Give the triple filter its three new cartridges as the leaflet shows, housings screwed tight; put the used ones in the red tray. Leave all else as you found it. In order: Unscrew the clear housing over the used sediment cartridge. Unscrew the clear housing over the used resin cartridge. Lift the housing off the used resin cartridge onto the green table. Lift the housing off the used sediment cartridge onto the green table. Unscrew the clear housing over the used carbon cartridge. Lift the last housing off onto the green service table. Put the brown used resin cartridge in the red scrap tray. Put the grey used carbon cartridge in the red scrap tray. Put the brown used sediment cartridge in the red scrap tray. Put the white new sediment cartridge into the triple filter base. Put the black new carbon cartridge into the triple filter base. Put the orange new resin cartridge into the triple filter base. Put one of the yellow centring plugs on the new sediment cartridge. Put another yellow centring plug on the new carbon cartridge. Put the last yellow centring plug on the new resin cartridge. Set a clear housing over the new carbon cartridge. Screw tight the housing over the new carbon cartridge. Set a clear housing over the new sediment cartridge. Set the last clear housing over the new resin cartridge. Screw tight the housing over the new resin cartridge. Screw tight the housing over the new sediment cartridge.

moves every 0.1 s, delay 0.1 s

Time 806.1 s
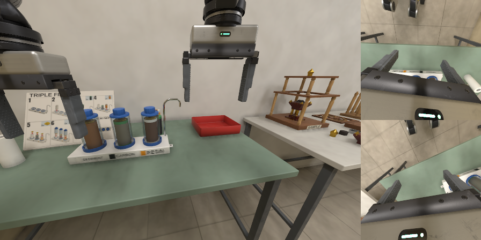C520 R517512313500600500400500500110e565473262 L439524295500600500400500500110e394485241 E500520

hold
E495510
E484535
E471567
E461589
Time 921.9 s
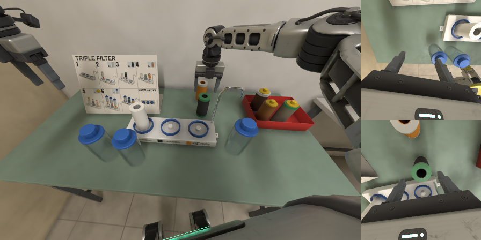C548 R528582371500600500600500492081e571516314 L399549329500600500596500473078e384508260 E488548

hold
hold
hold
R500503500
R500508499
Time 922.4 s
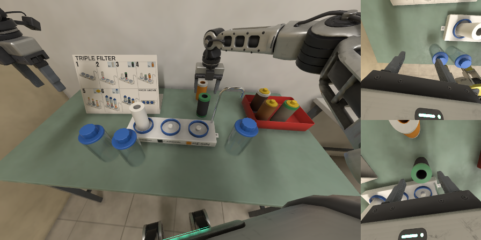C548 R528583371500600500600500492081e571516314 L398550329500600500596500473078e384508260 E488548

R501518499
R501526500
R500527500
R500522500
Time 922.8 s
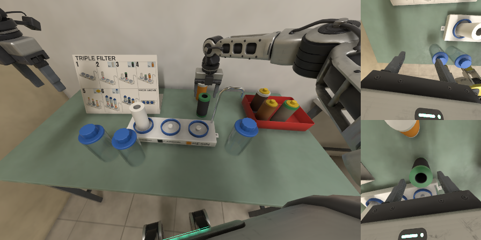C548 R529592371500600500600500491081e571521315 L399550329500600500596500473078e384508260 E488548

R500514500
R500507500
R500503500
hold
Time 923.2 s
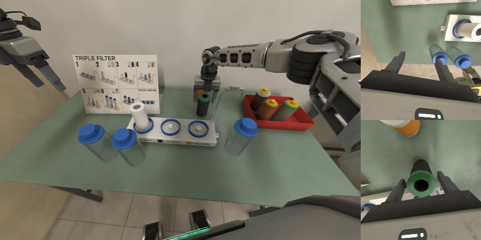C548 R528597371500600500600500492081e570523315 L399550329500600500596500473078e384508260 E488548

hold
hold
R500500500500499500460
R500500500500499500460
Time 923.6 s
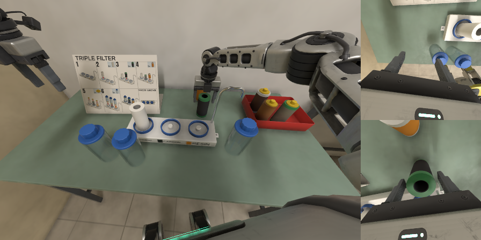C548 R529597371500600500600500492064e570523315 L399550329500600500596500473078e384508260 E488548

R500500500500500500460
R500500500500500500490
R500497500500500500490
R500492500500500500490
R499478500
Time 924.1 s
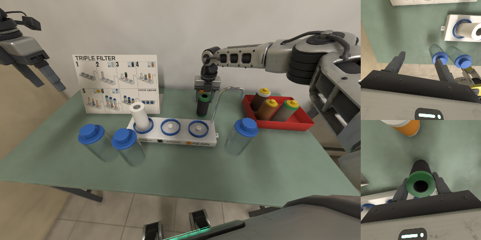C548 R529596371500600500600500492059e571522315 L399550329500600500596500473078e384508260 E488548

R499460499
R495452495e503474496
R486457489e499474496
R473471479
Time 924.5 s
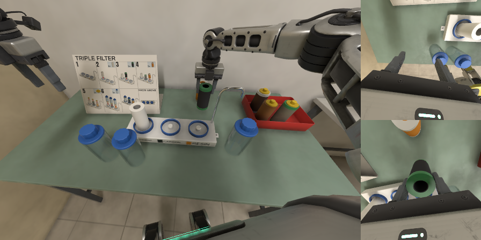C548 R526578368500600500600500492059e572513314 L399550329500600500596500473078e384508260 E488548

R461486469
R454496463
R452499461
R451499461
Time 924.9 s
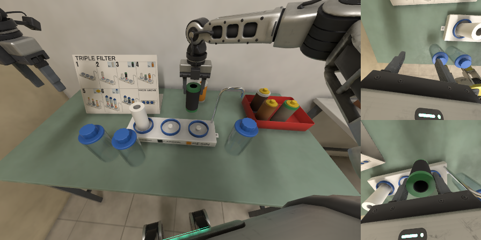C548 R507575353500600500600500492059e566508314 L399550329500600500596500473078e384508260 E488548

R452499462
R458502467
R469507475
R482509485
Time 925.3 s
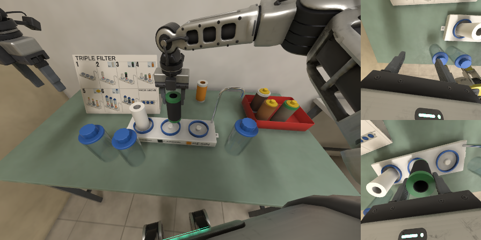C548 R489576339500600500600500492059e556507315 L399550329500600500596500473078e384508260 E488548

R493507494
R499504498
hold
R500500500
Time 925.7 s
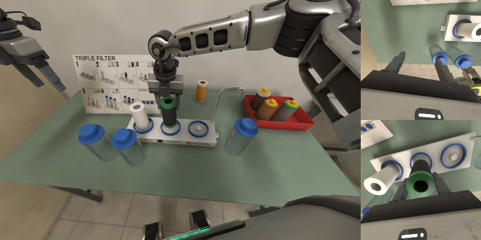C548 R487578337500600500600500492059e554508315 L399550329500600500596500473078e384508260 E488548

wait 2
R500502500
R500506500
R500512500
R500517500e497504501
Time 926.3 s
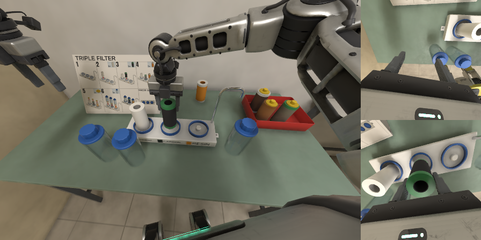C548 R487581337500600500600500492059e554509315 L399550329500600500596500473078e384508260 E488548

R500516500
R500512500
R500507499
R500504500
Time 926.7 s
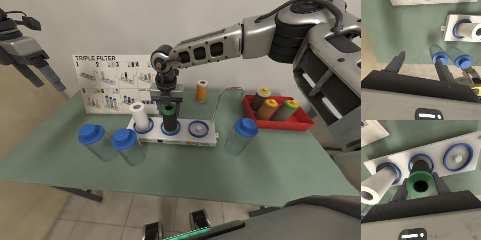C548 R487587337500600500600500492059e553511316 L399550329500600500596500473078e384508260 E488548

R500501500
hold
L500500500
hold
R500501500500500500523
hold
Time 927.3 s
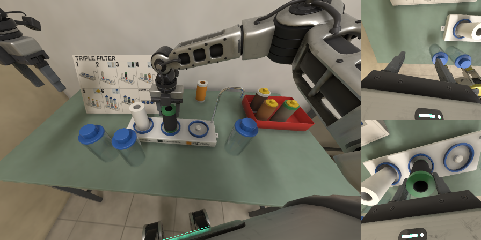C548 R487587337500600500600500492059e553511316 L399550329500600500596500473078e384508260 E488548

hold
hold
R500499500
R500494500
R500486500
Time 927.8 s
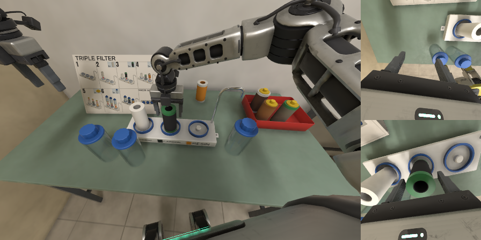C548 R487587337500600500600500492082e553511316 L399550329500600500596500473078e384508260 E488548

R500469500
R501455501
R505454508501500500500
R511463518503499499500
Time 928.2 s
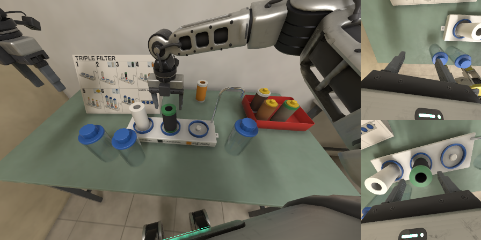C548 R487572338500600501600501492082e555504314 L399550329500600500596500473078e384508260 E488548

R521482533506497499500
R529500546508496500500
R533510552509495500500
R534513554510495499500
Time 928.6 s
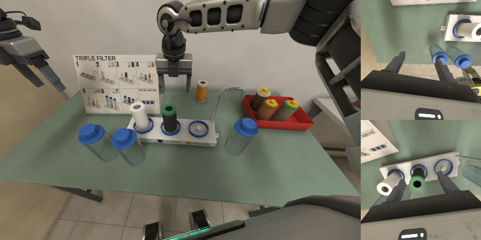C548 R497566354500599510600501497082e561504314 L399550329500600500596500473078e384508260 E488548

R534514555511495500500
R534513555511495500500
R534513555510495500500
R533513555510495501500
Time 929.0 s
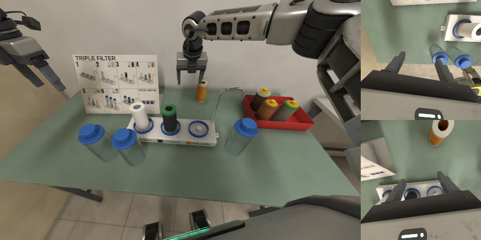C548 R512572378499597525600500505082e565511315 L399550329500600501596500473078e384508260 E488548

R533513554511495501500
R531513552511495501500
R525514542508496501500
R517515529506498500500
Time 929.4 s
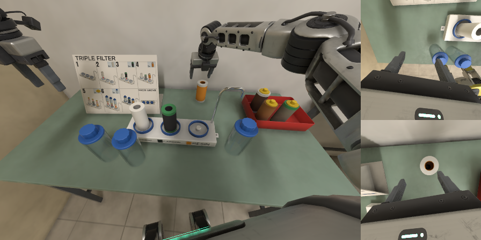C548 R527578400495592538599500512082e562520317 L399550329500600501596500473078e384508260 E488548

R508512516504499500500
R501508506
hold
hold
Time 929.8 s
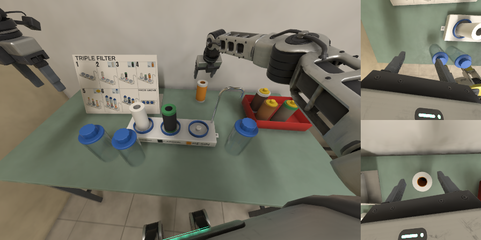C548 R530582406494591541599500514082e560524317 L399550329500600501596500473078e384508260 E488548

hold
hold
R500502500
R500505500
R500513499
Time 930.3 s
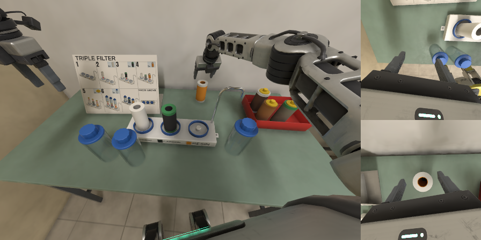C548 R530583406494591542599500514082e560524317 L399550329500600500596500473078e384508260 E488548

R499521499
R499526500
R500527500
R500523500
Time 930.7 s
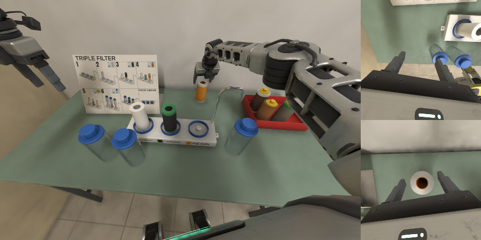C548 R529592406494591542599500514082e558530317 L399550329500600500596500473078e384508260 E488548

R500517500
R500510500
R500504500
R500501500
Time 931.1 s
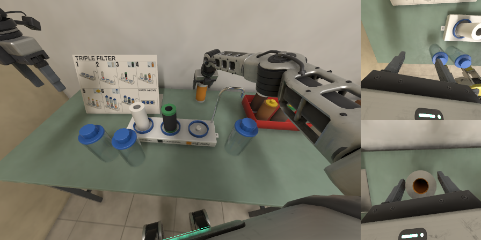C548 R530599406494591542599500513082e557533317 L399550329500600500596500473078e384508260 E488548

hold
hold
R500500500500500500460
R500500500500500500460
R500500500500500500460
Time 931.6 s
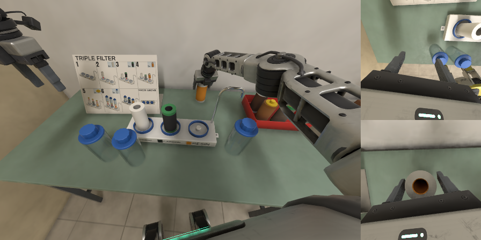C548 R530599406494591542599500514058e557533317 L399550329500600500596500473078e384508260 E488548

R500500500500500500490
R500497500500500500490
R500491500500500500490
R499476498
R499458494
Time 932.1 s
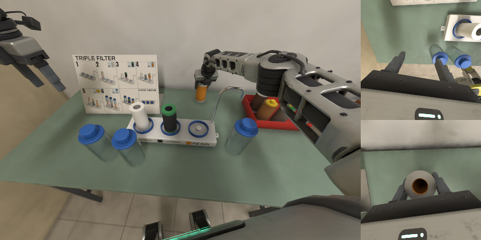C548 R530596406494591542599500514058e559530317 L399550329500600500596500473078e384508259 E488548

R498452485500501500500e525464496
R496460472500503500500e530462493
R495467462500504500500e533466489
R493468453500504500500e533468485
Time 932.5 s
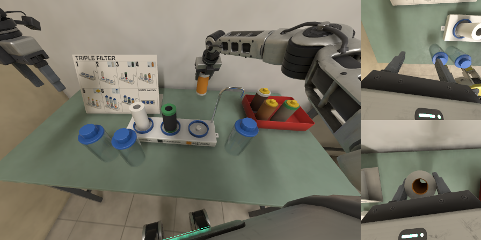C548 R528578397496590542599500511058e572515314 L399550329500600500596500473078e384508260 E488548

R492468445499505501500e530467482
R491468442499505501500e525471482
R491467442499505500500e521475482
R491467442499506500500e515477483
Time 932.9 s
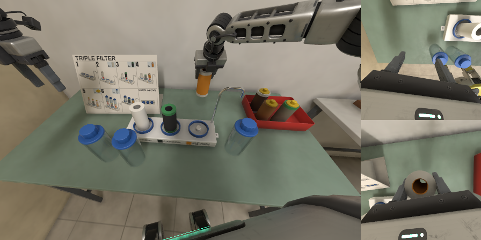C548 R525564373498590543600500504058e584502306 L399550329500600500596500473078e384508260 E488548

R491468442499506500500e511478484
R491469443500505500500e508479485
R492474446500505500500e504480487
R494494457499504500500
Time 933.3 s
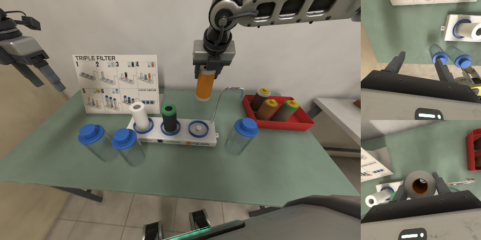C548 R521551348501590543600500496058e588493299 L399550329500600500596500473078e384508260 E488548

R495518471499503500500
R497542487
R499556496
R500555499e492520514
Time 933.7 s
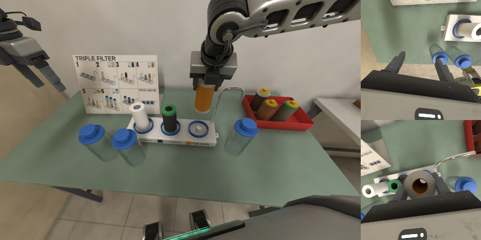C548 R520562338503591542600500492058e587497303 L399550329500600500596500473078e384509260 E488548

R500545499e492516511
R500528499
R500513499
hold
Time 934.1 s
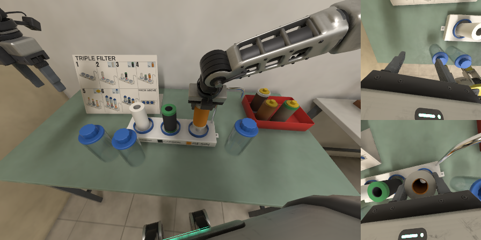C548 R520579338503591542600500492058e584503306 L399550329500600500596500473078e384508259 E488548

hold
R500499500
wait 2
R500502500
R500506500
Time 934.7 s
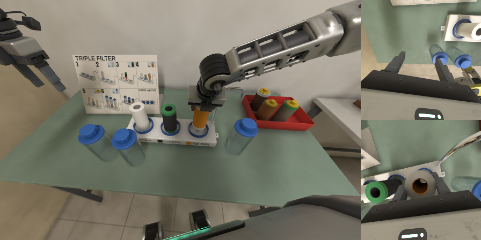C548 R520580338503591542600500492058e584503306 L399550329500600500596500473078e384508260 E488548

R500512499
R500517499
R500516500
R500512500
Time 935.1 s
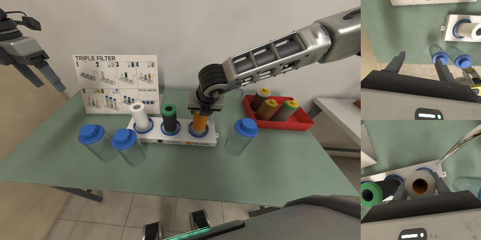C548 R520587338503591542600500492058e583507308 L399550329500600500596500473078e384508260 E488548

R500507499
R500504499
hold
hold
R500499500
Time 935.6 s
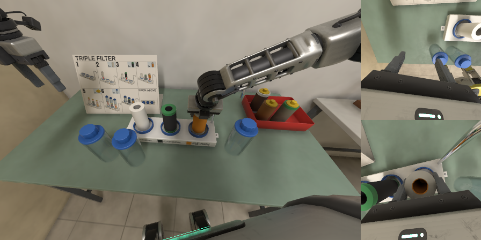C548 R520589338503591542600500492058e583508308 L399550329500600500596500473078e384508260 E488548

hold
hold
hold
R500500500500500500519
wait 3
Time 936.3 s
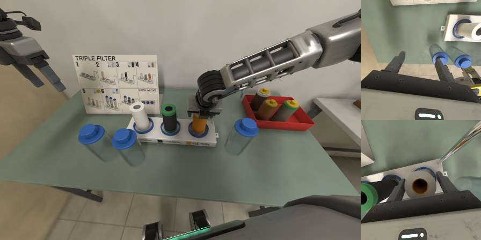C548 R520589338503591542600500492077e583508308 L399550329500600500596500473078e384508260 E488548

R500498500
R500493500
R500482500
R500464500
R500449500e508474486
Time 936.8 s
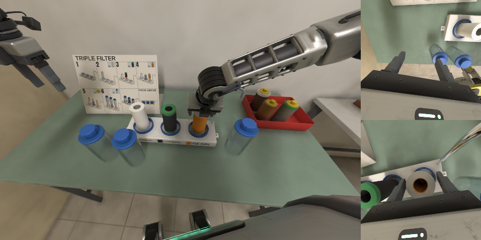C548 R520583338503591542600500492077e585504306 L399550329500600500596500473078e384508260 E488548

R500440500
R505442501
R516452503497500500500
R530466507495500500500
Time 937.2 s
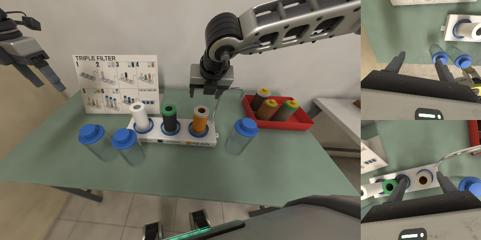C548 R521558338503591542600500492077e591495299 L399550329500600500596500473078e384508260 E488548

R546483511493500500500
R557494513492500500500
R561498514491500501500e533518476
R562499514491500501500e526516478
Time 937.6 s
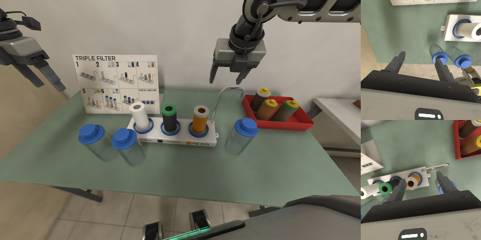C548 R542551343502595531600500492077e606501289 L399550329500600500596500473078e384508260 E488548

R562499513491500500500
R562498513491500500500
R562498514491500500500
R561498514491500500500
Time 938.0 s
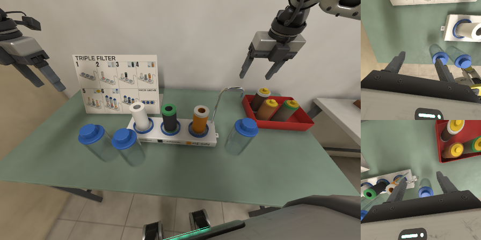C548 R570550349500598518600501492077e613508282 L399550329500600500596500473078e384508260 E488548

R561498514491500500500e499499502
R558502513491500499500
R550510511493500499500
R537525509495500499500 L500500500499500500500
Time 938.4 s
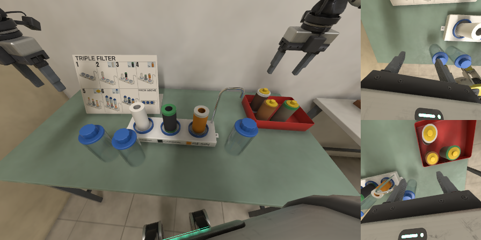C548 R596551354499600504600501492077e612509284 L399550329500600501596500473078e384508260 E488548

R520543506497500499500
R507553503
R501549501
R499537500
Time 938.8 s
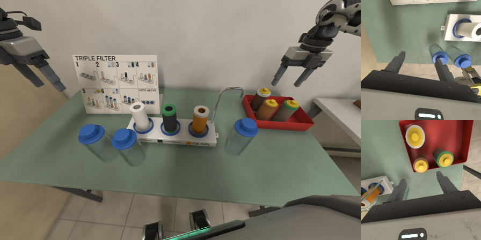C548 R604569356500600499600500492077e613515285 L399550329500600500596500473078e384508260 E488548

R499522500
R500509500
R500502500
hold
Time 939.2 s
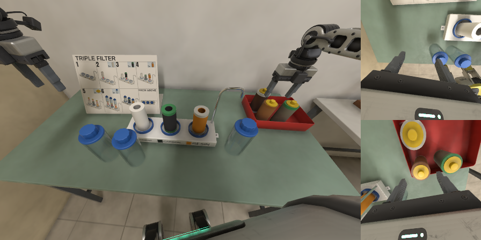C548 R604578356500600500600500492077e613517285 L399550329500600500596500473078e384508260 E488548

hold
R500501500500500500464
R500504500
R500509500
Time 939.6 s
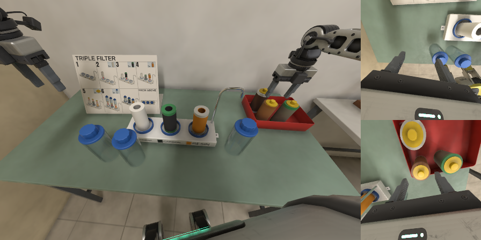C548 R604578356500600500600500492041e613517285 L399550329500600500596500473078e384508260 E488548

R500513499
R500514499
R500513500
R499509500
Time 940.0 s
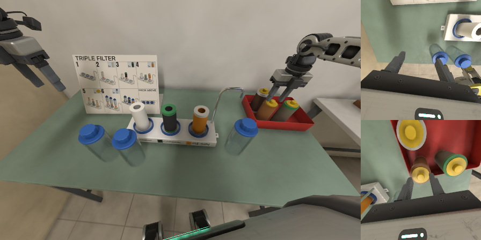C548 R604584356500600500600500492041e613519285 L399550329500600500596500473078e384508260 E488548

R499504500
R500502500
hold
hold
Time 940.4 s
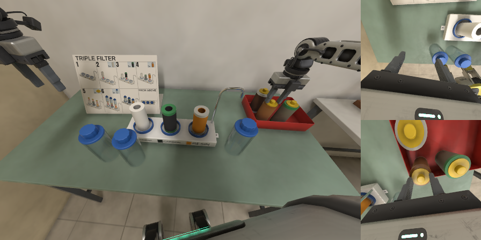C548 R603586356500600500600500492041e613519286 L399550329500600500596500473078e384508260 E488548

hold
R500499500500500500460
R500499500500500500460
R500500500500500500467
hold
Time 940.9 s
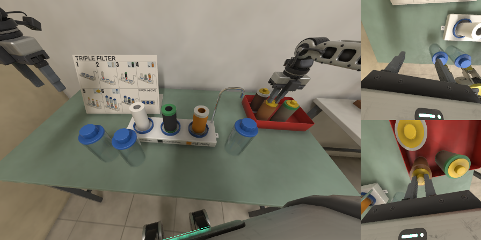C548 R603585356500600500600500492018e613519286 L399550329500600500596500473078e384508260 E488548

R500497500
R500492500
R500478500
R500459500
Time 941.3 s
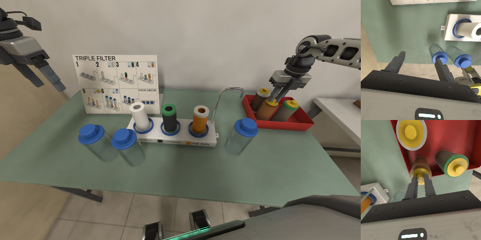C548 R603581356500600500600500492017e614518285 L399550329500600500596500473078e384508260 E488548

R500446500
R500439500
R497440500
R492445499500501500500
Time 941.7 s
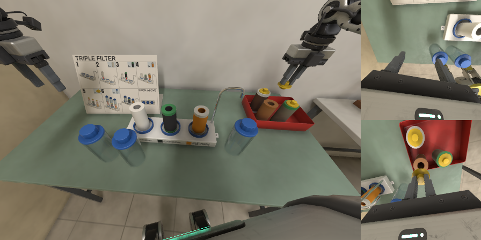C548 R603555356500600500600500492018e612512285 L399550329500600500596500473078e384508260 E488548

R478460497500503500500
R460479496499506500500
R447494495499508500500e491490507
R440501494500508500500e490490508
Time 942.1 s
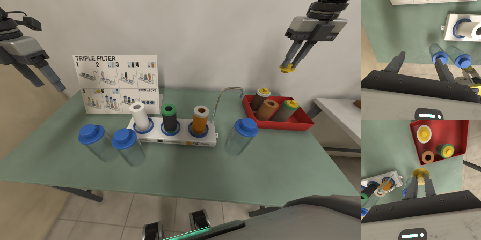C548 R587544354500600500599500484018e609506288 L399550329500600500596500473078e384508260 E488548

R437503493500508500500e487491511 L500500500
R436505493500508501500e483491515
R436505493500509501500
R436504493500509501500
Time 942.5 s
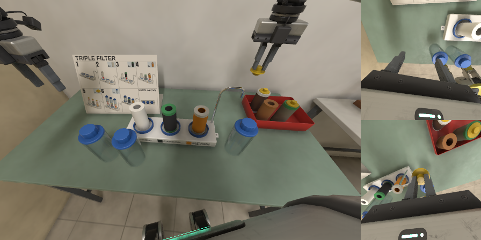C548 R560545351500600500596500472018e601502294 L399550329500600500596500473078e384508260 E488548

R436504493500508501500
R437505494500508500500
R437504494500509500500e463488519
R436504493500509501500e459488518
